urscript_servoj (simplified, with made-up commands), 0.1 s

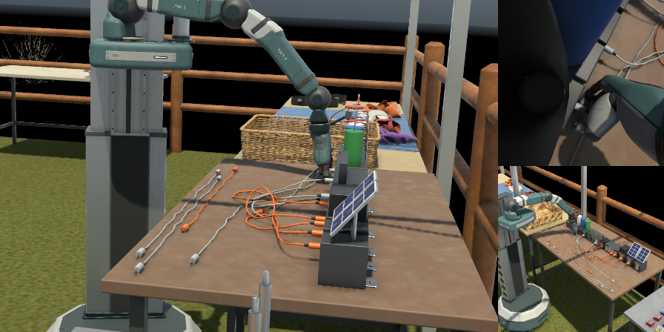R joints -73 84 55 35 102, 226 631 27, -50 38 -78, 72 -32 -62, 3, tips 16 35 105, 19 60 108, 7 45 63. Torso joints 839. Base. Camera 2352 83 498, -97 13 -21, 13 99 4
servoj([-1.2684, 1.4698, 0.9516, 0.6054, 1.7731])
rq_move(248)
set_thumb([0.016, 0.035, 0.105])
set_index([0.019, 0.060, 0.108])
set_middle([0.007, 0.045, 0.063])
set_torso([0.839])
set_base([0.000, 0.000, 0.0000])

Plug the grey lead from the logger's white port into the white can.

servoj([-1.2521, 1.4040, 1.0551, 0.5679, 1.7638])
rq_move(226)
set_thumb([0.016, 0.028, 0.107])
set_index([0.018, 0.066, 0.107])
set_middle([0.007, 0.044, 0.068])
set_base([0.000, 0.000, 0.0002])
